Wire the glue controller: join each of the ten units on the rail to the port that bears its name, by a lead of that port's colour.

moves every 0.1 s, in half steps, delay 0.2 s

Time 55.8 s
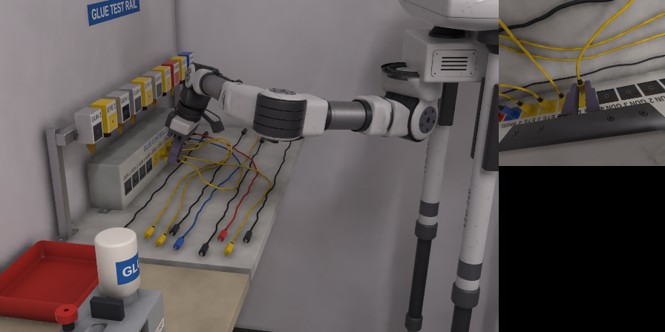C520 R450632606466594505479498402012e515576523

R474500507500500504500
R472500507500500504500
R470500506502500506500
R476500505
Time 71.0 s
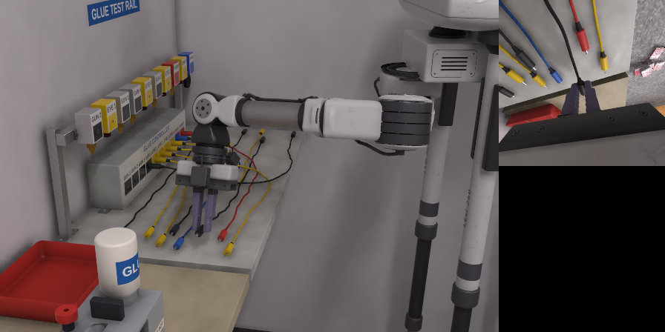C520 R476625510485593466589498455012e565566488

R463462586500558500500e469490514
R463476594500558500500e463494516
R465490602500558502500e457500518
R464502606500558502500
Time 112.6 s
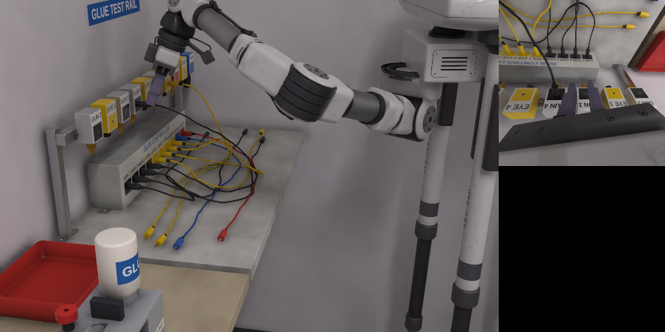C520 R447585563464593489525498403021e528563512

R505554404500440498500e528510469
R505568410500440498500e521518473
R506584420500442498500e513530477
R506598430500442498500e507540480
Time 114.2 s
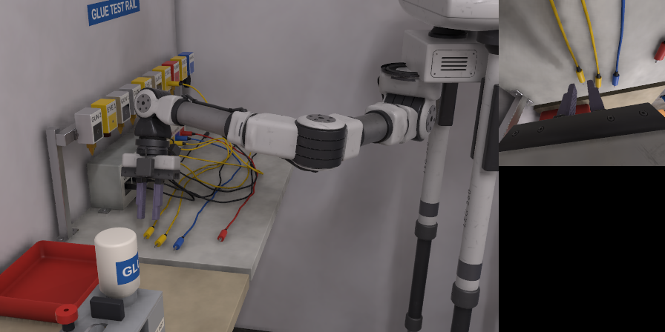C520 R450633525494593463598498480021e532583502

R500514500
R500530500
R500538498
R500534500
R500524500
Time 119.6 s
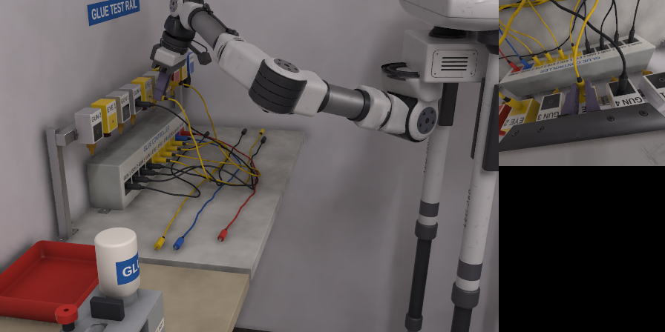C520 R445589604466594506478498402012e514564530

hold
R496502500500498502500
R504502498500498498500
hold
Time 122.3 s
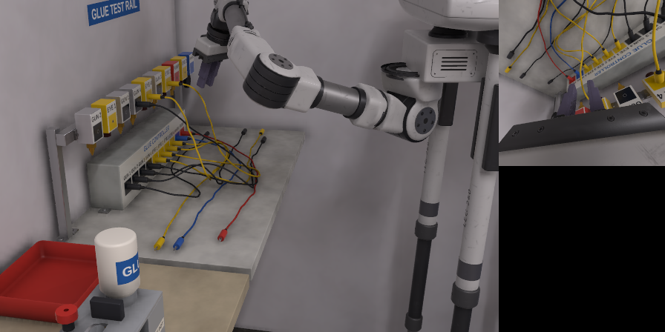C520 R477590638471593522429495430021e509563541

R528552618500550502500e472532581
R514564613500554504500e474542581
R500574606502556504500e476556577
R485584593502558504500e480566567
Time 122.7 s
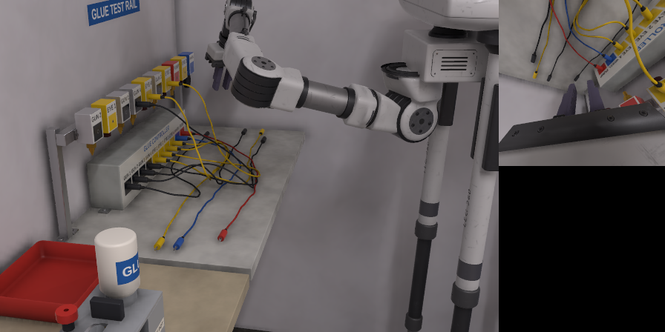C520 R483599659478593529411493454021e503569557

R472596581502558504500e487566559
R464598566502554504500
R463594552504546504500
R470582540504536504500
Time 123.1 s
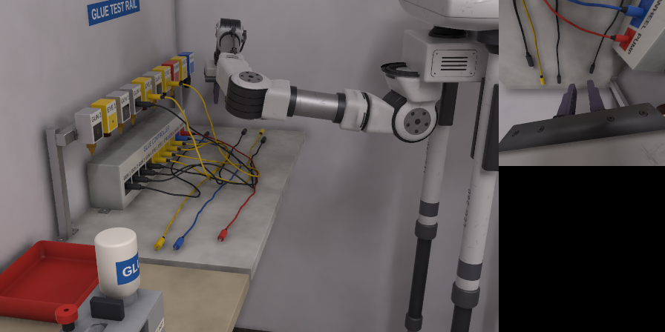C520 R479619679491593536400492497021e500582571

R478566529502528504500
R489544521500518502500
R495520514e501506514
R499504510e500494506
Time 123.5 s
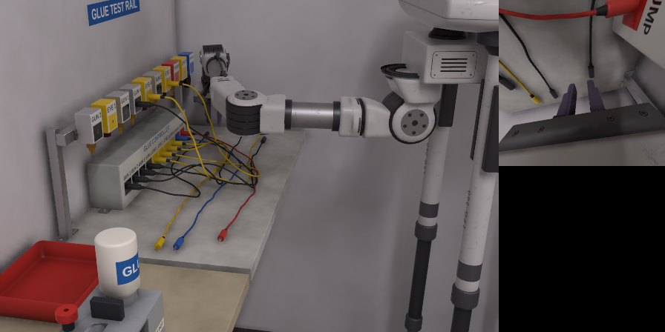C520 R475631685497592538402490517021e500592577

R500498504
hold
hold
hold
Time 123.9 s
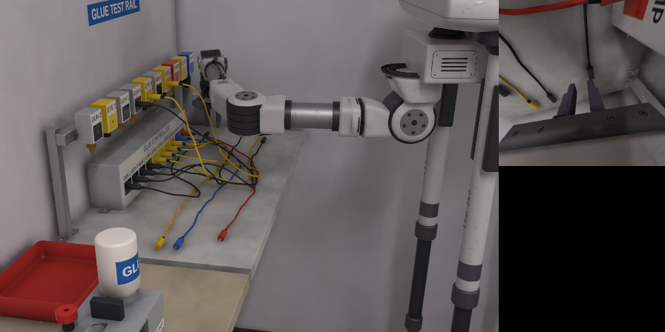C520 R475633687498593538402490519021e500591578

R488506501500502500500
R478512505
R472520507
R474524507502502500500
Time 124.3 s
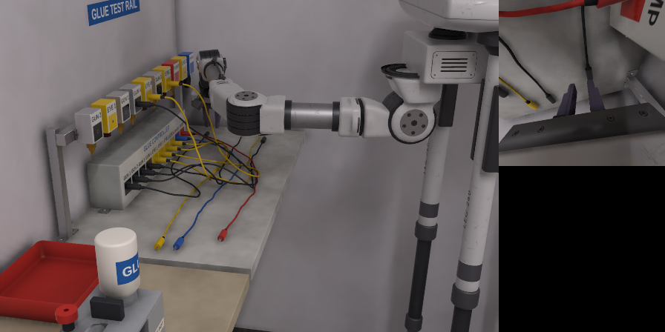C520 R472634687498593538402490520021e500592579

R482530505
R492532502
R500524500
R500514500500498500479
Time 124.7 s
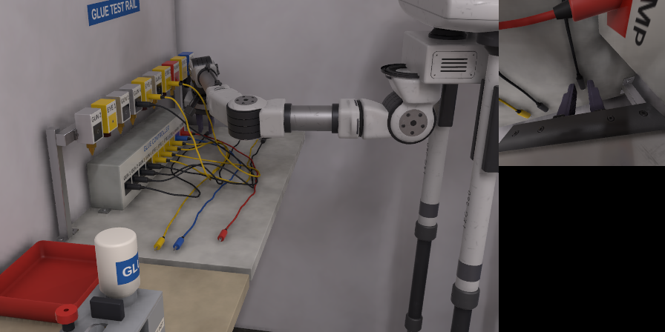C520 R469640688499592539403490521021e501595581

R500506500
hold
hold
hold
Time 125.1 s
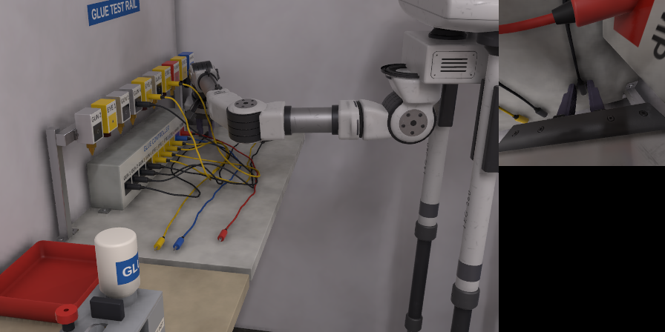C520 R469641688499592539403490520013e501596581

hold
R500498500
R502486500
R506472498
R528460491500490500500e497474482
R551452485498476498500e496462468
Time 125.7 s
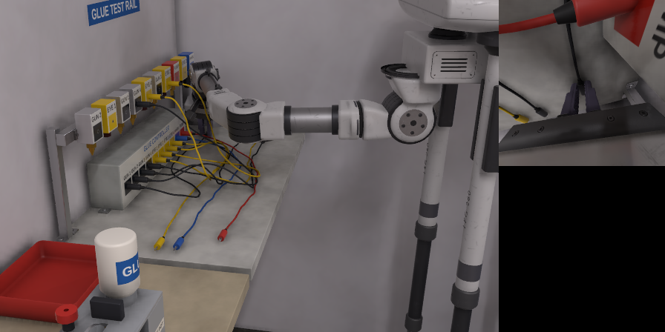C520 R469640688499592539402490520013e501595581

R566434471498462498500
R566420457498454496500
R555408439500450496500
R540404424500450496500e507434434
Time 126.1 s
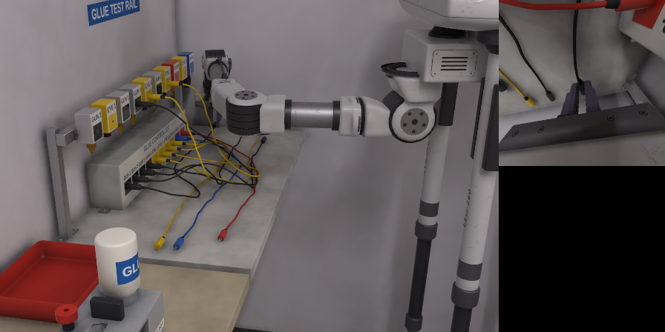C520 R479629684491592537400490501013e500586573

R523408409498452496500
R507416398498456496500
R494424390500458496500e521456415
R484432383500462496500e525464411
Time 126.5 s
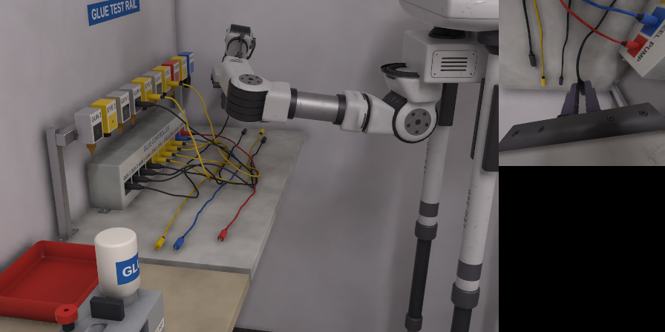C520 R486608666480592532407492464013e502575559

R476438381500464496500e531466409
R472446378500466496500e535476410
R466452376500468498500e539482412
R464456376500468498500e540488416
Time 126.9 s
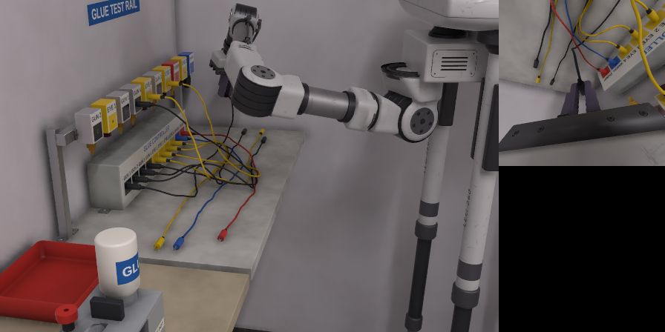C520 R483597645474593528418494444013e508568540

R460462376500470498500e542492420
R458468376500470498500e544496424
R452472375500472498500e546498430
R450476375500472500500
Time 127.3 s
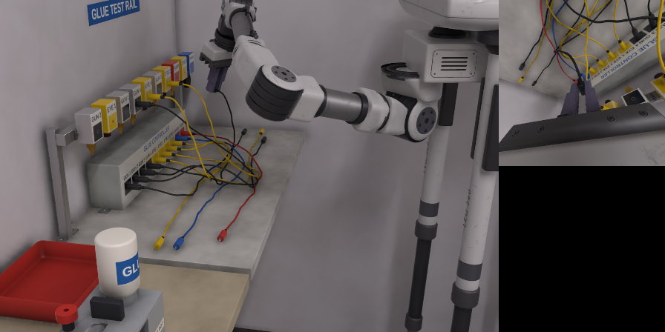C520 R476589620470593522432496427013e517567524

R448480377500472500500
R446486377500472500500e541506450
R442492379500470498500e538504456
R438500383500470498500e534504464
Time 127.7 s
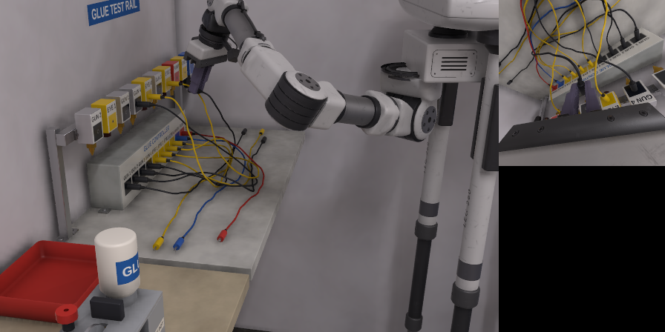C520 R465584592467593516449497414013e525568512

R437510395500470500500e523508473
R439520411500470500500e515510483
R447528439500472500500
R456532468500476500500
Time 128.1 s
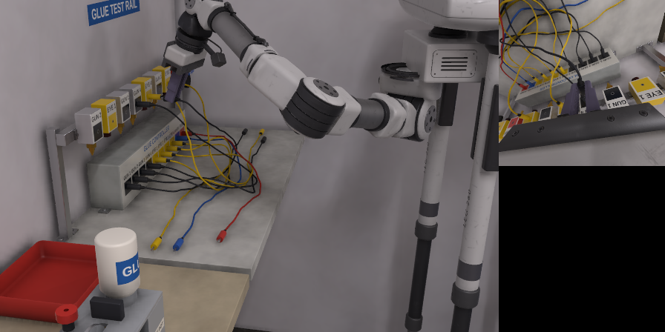C520 R453585571465593509468498405013e531569506

R470522490500486500500
R484508499
R494500502
hold
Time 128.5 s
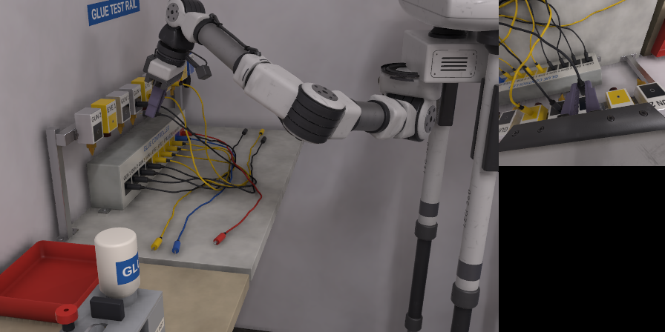C520 R447590566464593506479498402013e529571507

hold
hold
R486498505502500504500
R472498509502500506500
R467500510
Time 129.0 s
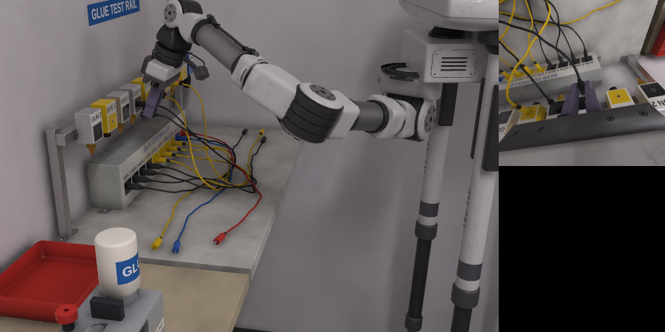C520 R446590567464593506479498402013e529571508

R474500509
R476498507500500502500
R474498505502500504500e491492512
R476500507502500506500e494496508
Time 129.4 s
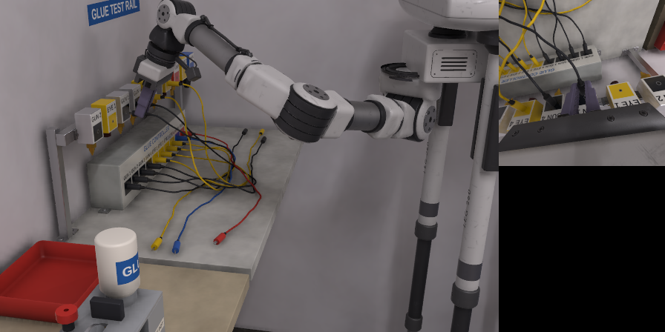C520 R440589568462592506479498402013e526571511

R476500505
R478500505502500508500
R486500503502500506500
R494500502502500504500
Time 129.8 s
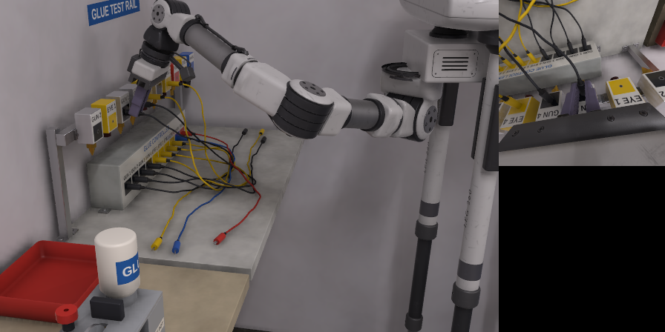C520 R438589569461592506479498402013e525570512

R502500500500500500500
hold
hold
hold
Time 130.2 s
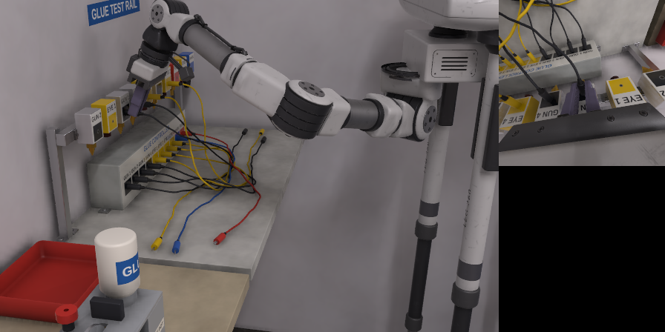C520 R438589569461592506479498402013e525570512

R502500500500500498510
R502500500500500498508
hold
hold
R506492498
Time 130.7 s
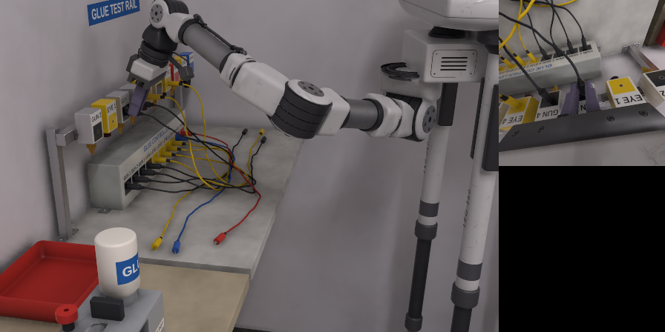C520 R438589569462592506479498402023e525570512

R518474497
R537466484500492500500
R558476467500476500500e540482466
R577494448500460500500e557484451
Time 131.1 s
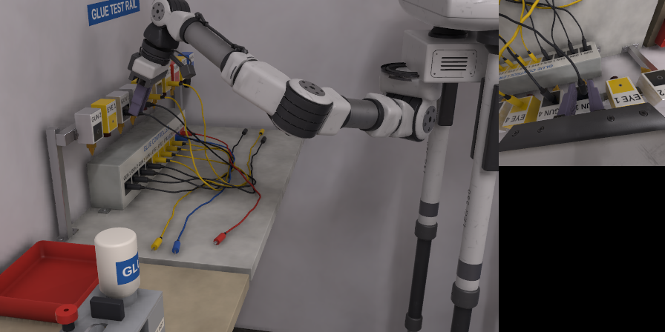C520 R440586568462592506479498402021e526569511

R592504435500446498500e569486444
R598514427500440498500e573492444
R598528425500436496500e577492448
R592546429502434496500e587476454
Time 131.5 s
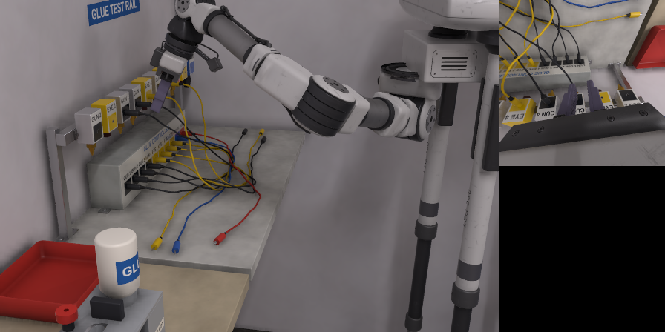C520 R459585556462592493514498401021e539566500

R586564432502434496500e582478462
R577580436500434496500e568496468
R569594438500436496500e552518471
R557606439502434496500e541528474
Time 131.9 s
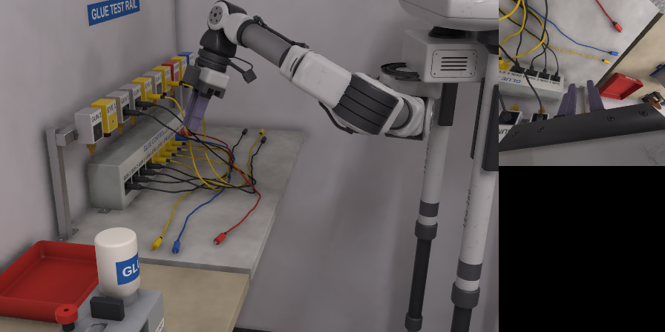C520 R476597542469592477556498417021e555564492

R549616442502434498500e531536478
R537616446502438498500e521536483
R525606449502442498500e514508493
R513584453502450498500e508494498
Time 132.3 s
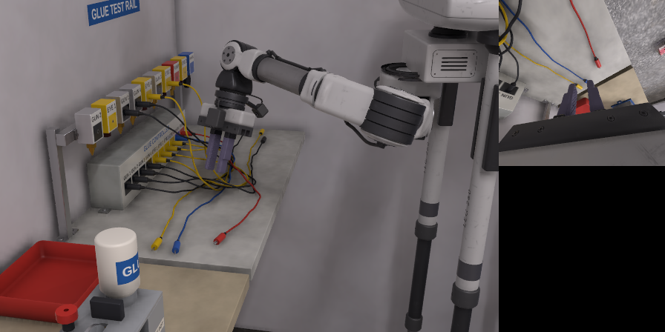C520 R486616532481593468584498445021e562570487

R504556460500460498500
R497530472500474500500
R495512482
R497502490
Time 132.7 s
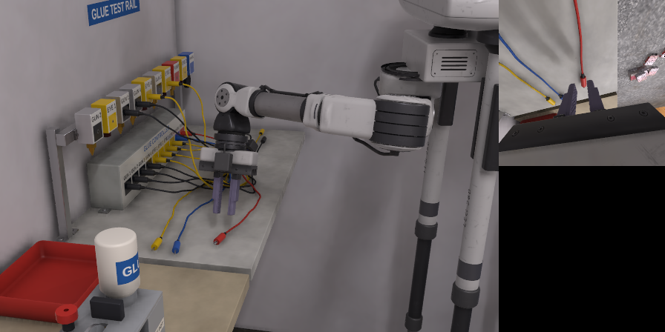C520 R489632523493593464597498475021e563570487

hold
hold
hold
hold
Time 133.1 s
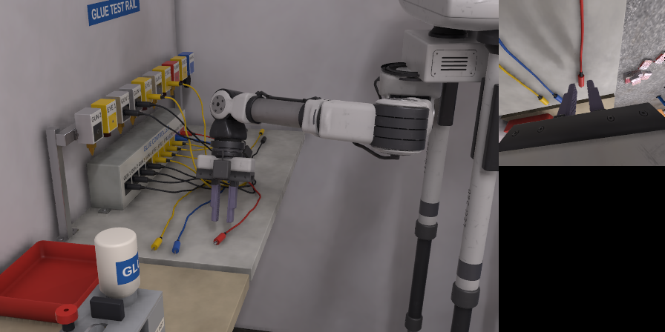C520 R488632521493593464597498477021e563571487

R498504494500512500500
R495510486500522500500
R495518482500530500500
R495522484500528500500
R497530490500518500500
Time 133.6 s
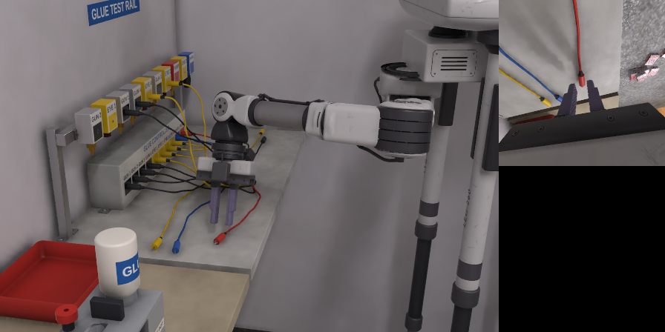C520 R487635518488593466593498463021e566573486

R498532496
R500524500e498506500
R500512500500500500479
R500504500
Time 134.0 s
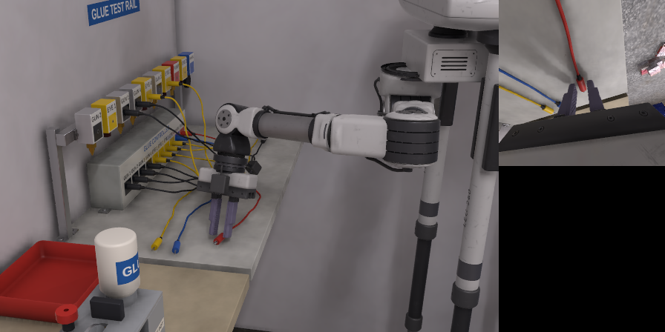C520 R487640517487593466591498458021e568576485

hold
hold
hold
hold
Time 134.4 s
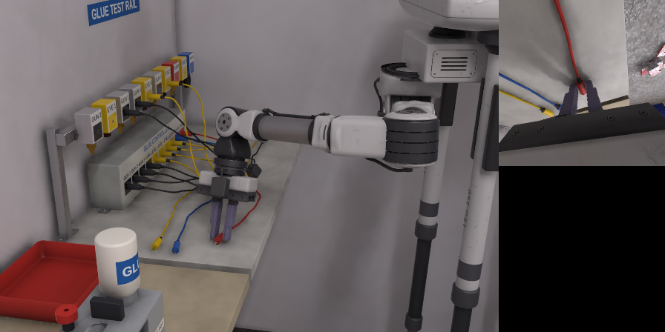C520 R487641517487593466591498458013e568576485

R500498500
R502486500
R506472502500502500500
R515458517498514500500
R526452537498526500500
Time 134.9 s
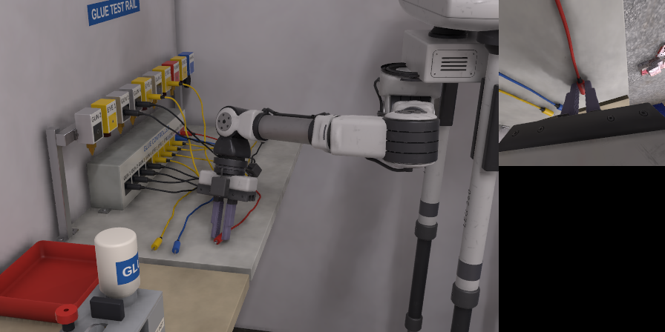C520 R487639517487593466591498458013e568575485

R532446568500532500500e514468503
R533446594500534500500e494468508
R528450612500532500500e467466516
R524456621500530500500e447468523
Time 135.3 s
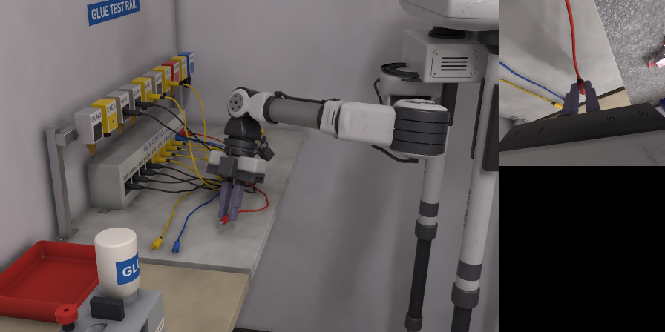C520 R493627530480593469580498440013e570569485

R519458625500528498500e430466532
R515458627500528498500e420466542
R511458627500526498500e413466550
R507460627502526500500e413466560
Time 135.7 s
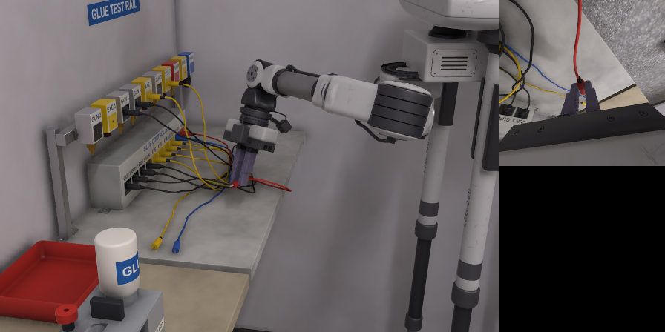C520 R497618554474593473567497426013e557562492

R503462628502526500500e412466569
R499462628502526500500e414466578
R495462628500526500500
R491462628500526500500e405498591
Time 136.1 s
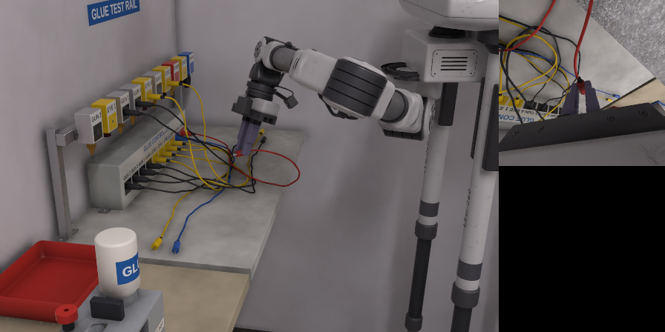C520 R497611580470593479552498415013e539555505

R485462627500526500500e409508595
R481464625502528500500e425502598
R475462625502528500500e443484601
R471462625502530500500e453484602
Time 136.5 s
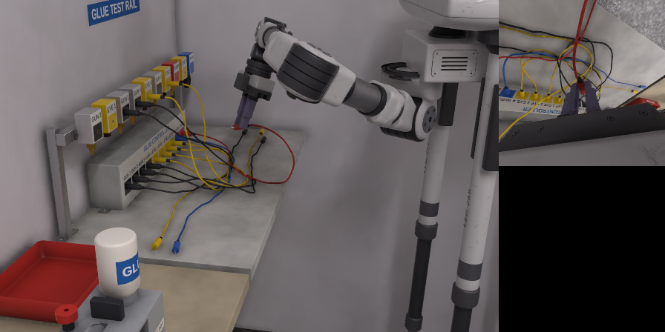C520 R494603605467593484536497407013e522553525

R463462624500530502500e461486602
R456464620500532502500e467492598
R444464615502534502500e471498595
R434466609502536502500e475506587
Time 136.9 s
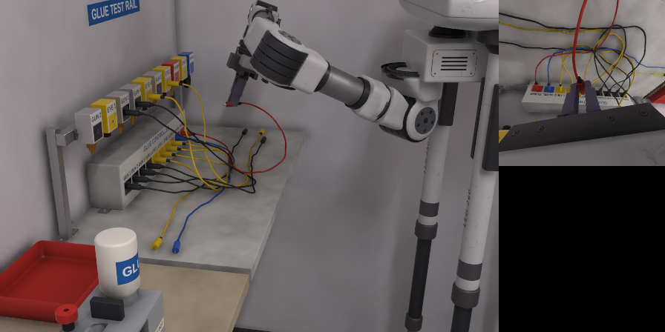C520 R487595630464593491516497401013e513551546

R427474594502536502500e480512575
R426480578502536502500e485514561
R431488552502532502500
R440496531502526502500
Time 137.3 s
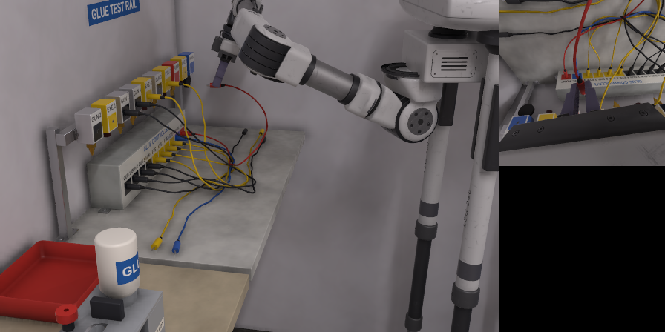C520 R475590648464593500494497400013e509552562

R459502512
R478500505500506502500
hold
R496500500500500500500
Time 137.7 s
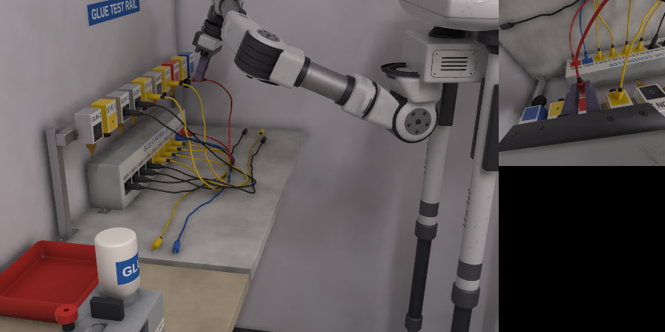C520 R465589654464593506479498402013e507555565

hold
hold
hold
hold
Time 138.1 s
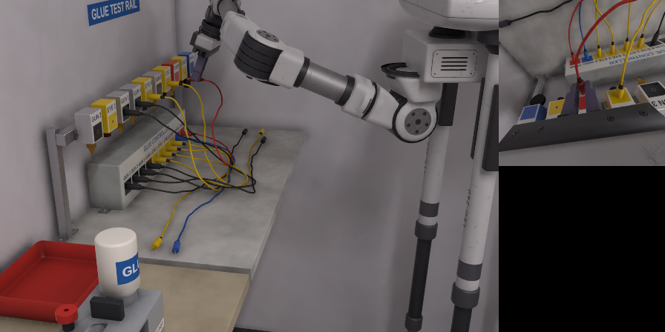C520 R464589654463593506479498402013e507555566

hold
R484498503500500498500
R470496508500502496500
R465498510
R472500509
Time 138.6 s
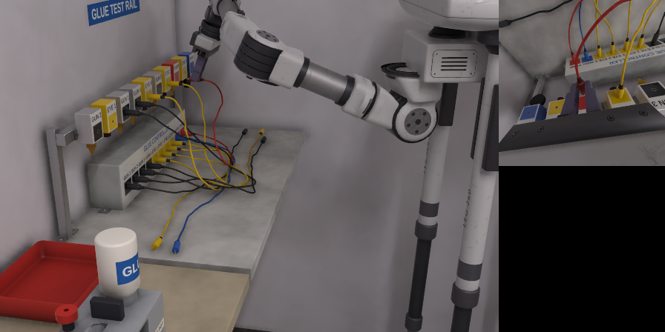C520 R462589655465593506479498402013e507556567

R474500505500500502500
R474500505500500504500e501496512
R476500505500500506500
R476500505502500506500
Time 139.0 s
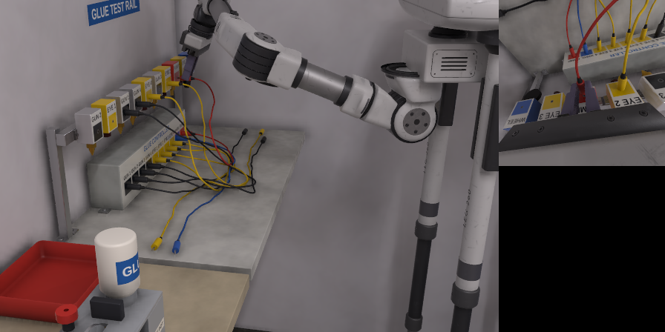C520 R457589656465593506478498402013e507556571

R478500505
hold
R494500502502500502500
R500500500500500500500
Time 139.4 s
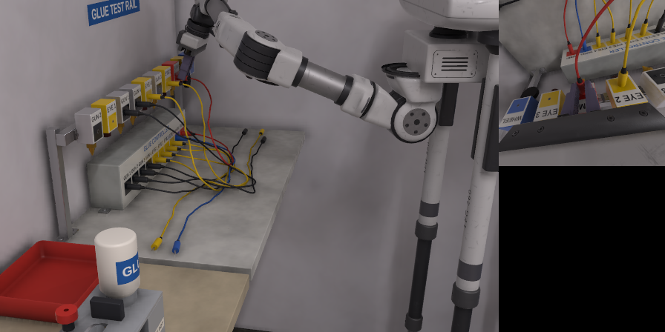C520 R455589657465593505478497402013e507556572

R502500500
hold
R502500500
hold
